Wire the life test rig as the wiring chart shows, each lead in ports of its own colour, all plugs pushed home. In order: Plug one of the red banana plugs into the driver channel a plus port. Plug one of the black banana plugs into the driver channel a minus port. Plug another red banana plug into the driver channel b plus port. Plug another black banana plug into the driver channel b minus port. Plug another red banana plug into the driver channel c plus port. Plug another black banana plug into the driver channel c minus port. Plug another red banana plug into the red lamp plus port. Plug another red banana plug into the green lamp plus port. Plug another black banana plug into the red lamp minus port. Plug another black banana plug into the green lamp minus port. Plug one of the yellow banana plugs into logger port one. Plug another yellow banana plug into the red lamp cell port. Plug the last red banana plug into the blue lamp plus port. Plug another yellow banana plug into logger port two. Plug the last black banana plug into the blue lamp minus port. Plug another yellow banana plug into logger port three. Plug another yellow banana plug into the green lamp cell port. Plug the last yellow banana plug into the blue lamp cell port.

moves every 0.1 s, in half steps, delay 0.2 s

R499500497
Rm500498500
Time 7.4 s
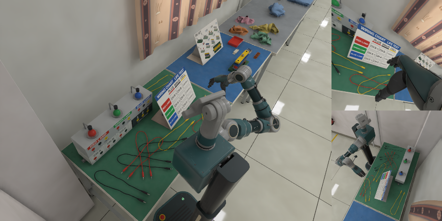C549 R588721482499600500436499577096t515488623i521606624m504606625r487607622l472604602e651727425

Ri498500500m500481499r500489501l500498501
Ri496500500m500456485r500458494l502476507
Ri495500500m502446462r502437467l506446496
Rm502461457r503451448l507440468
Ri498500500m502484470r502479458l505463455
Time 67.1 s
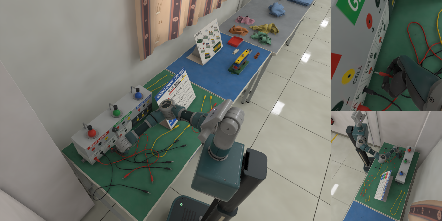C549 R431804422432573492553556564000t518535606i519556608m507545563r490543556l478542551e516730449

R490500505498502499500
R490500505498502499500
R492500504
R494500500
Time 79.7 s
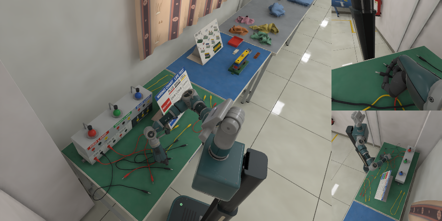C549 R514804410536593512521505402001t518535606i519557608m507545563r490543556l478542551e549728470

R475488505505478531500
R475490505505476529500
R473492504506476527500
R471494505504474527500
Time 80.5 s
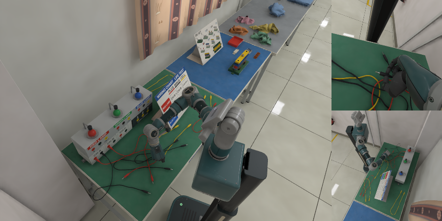C549 R501801414491597522548524416001t518535606i519557608m507545563r490543556l478542551e549724471

R469494505505466518500
R468496507503466516500
R469496505504466514500
R469496505504466514500
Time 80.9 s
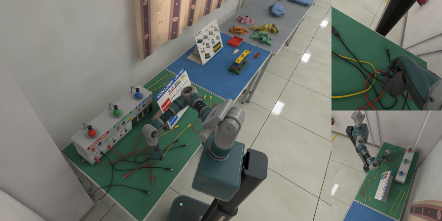C549 R495800415476595521562532428001t518535606i519557608m507545563r490543556l478542551e546723471

R469496505505464512500e480492496
R467496506505464510500e478492495
R464496507505464510500e478490495
R464496507505464510500
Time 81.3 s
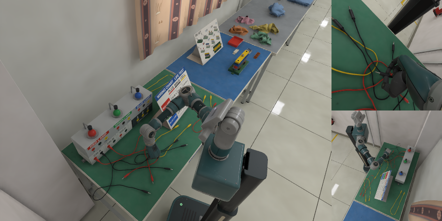C549 R488799416463592515575539447001t518535606i519557608m507545563r490543556l478542551e542722469

R465496505508464509500
R465496505508464507500
R462498507510464508500
R461498509510464508500
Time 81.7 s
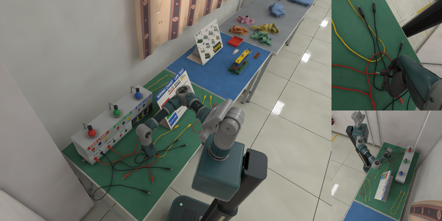C549 R479798418454588508583546469001t518535606i519557608m507545563r490543556l478542551e537721468

R459498510513464506500
R459500510513466504500
R457502509515466507500
R455500510517466507500
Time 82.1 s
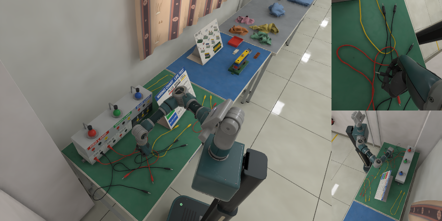C549 R470798420449586501586551498001t518535606i519557608m507545563r490543556l478542551e531720465

R453500510518468508500
R452504512518468508500
R449506515520470511500t501505497i500496497
R446508516520470511500t501504498
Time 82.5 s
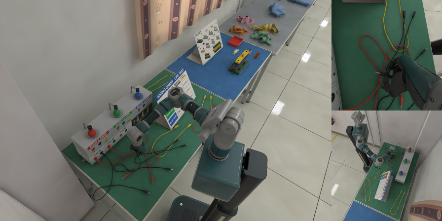C549 R461798422445584499582554521001t518535606i519557608m507545563r490543556l478542551e525719461

R446512518519470513500t502505498
R445514522518470514500t501506497i501495497
R448516523515472513500t501507497i501494497
R455516523509474511500t501508496i501493496e490500492
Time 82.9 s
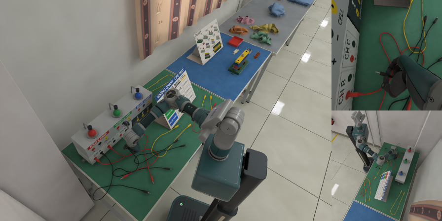C549 R448801427439579497568555549001t519535606i519557607m507545563r490543556l478542551e521719458

R466516521506478508500t501509496i501492496
R478510516502484507500t502510495i502491495
R489506507
R497502501499496502500t501506497i501494497
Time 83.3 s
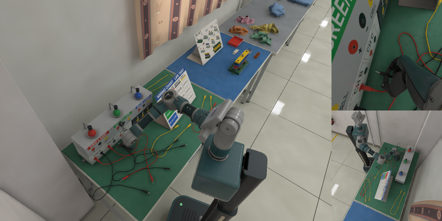C549 R440804432436576491557556561000t519536606i519557607m507545563r490543556l478542551e519719457

Rt500503498i500496498m500500499
hold
hold
hold
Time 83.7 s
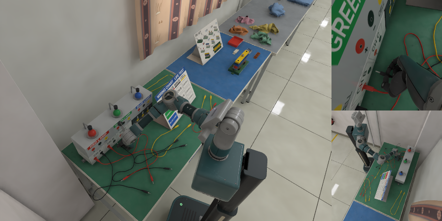C549 R439804432435575488554557562001t519535606i519557607m507545562r490543556l478542551e520719457

R493498502502498501500
R487496506503498503500
R485496508503498503500
R489498507501498503500
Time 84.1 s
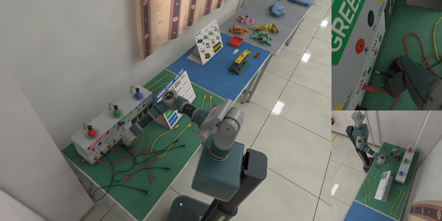C549 R438804433435575488554556563001t519535606i519557607m507545562r490543556l478542551e519719457

R492498504
R494498504
R495498503
R493498502
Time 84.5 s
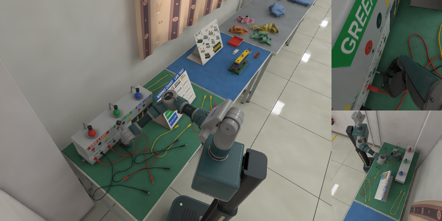C549 R436804434434574488552557564001t519535606i519557607m507545562r490543556l478542551e519719457

R493500502
R495500503
hold
hold
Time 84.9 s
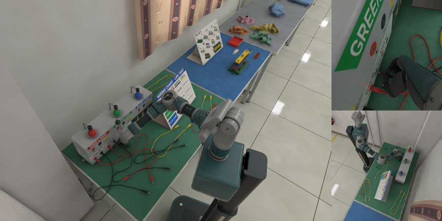C549 R434804435434574488552557564001t518535606i519557607m507545562r490543556l478542551e518720456

Rt501505498m500500501
Rt501507497i501494497
Rt501508497
Rt502509496i502492496
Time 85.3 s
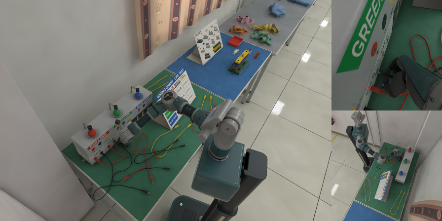C549 R434804436434574488552557564001t518535605i519557607m507545563r490543556l478542551e518720456

hold
Rt502510495i502490495
R495498503t502516490i502484490r500500501
R489496507t503520487i503481487
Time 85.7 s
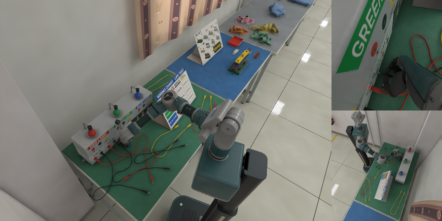C549 R434804436434574488552557564000t519536606i520557608m507545563r490543556l478542551e518720456

R486496510
R486496510t504521487i504480486r500500499
R488496511i504480487
R486494512
